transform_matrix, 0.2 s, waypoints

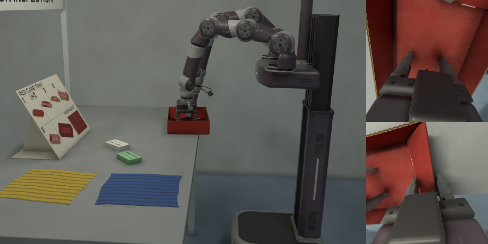R 481 -107 33, 21 6 -98, 12 -99 -3, 49. L 475 44 18, 3 -26 -96, -99 -12 0, 70. Base. Camera 266 2083 580, 11 -96 -26, -99 -11 1
right matrix: 0.971 0.117 0.211 0.481 0.107 -0.993 0.058 -0.107 0.216 -0.033 -0.976 0.033; gripper: 0.049
left matrix: 0.113 -0.993 0.031 0.475 -0.957 -0.117 -0.265 0.044 0.267 0.000 -0.964 0.018; gripper: 0.070
base: 0.000 0.000 0.000

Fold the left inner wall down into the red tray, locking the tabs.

right matrix: 0.951 0.119 0.284 0.477 0.114 -0.993 0.034 -0.111 0.286 0.000 -0.958 0.028; gripper: 0.048
left matrix: 0.113 -0.993 0.031 0.475 -0.958 -0.117 -0.262 0.044 0.264 0.000 -0.965 0.009
